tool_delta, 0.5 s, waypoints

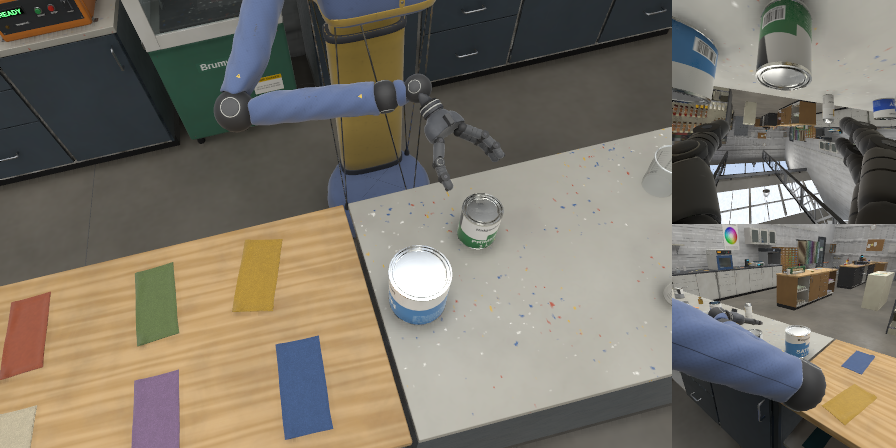R 271 977 820, 49 42 -76, 84 -1 54, 145, tips 0 -85 177, 15 83 178, -15 83 178. Camera 1210, -8 83 56, 100 9 0

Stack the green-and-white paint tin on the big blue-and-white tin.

R614502516503501500501t500500500i500500500m500500500
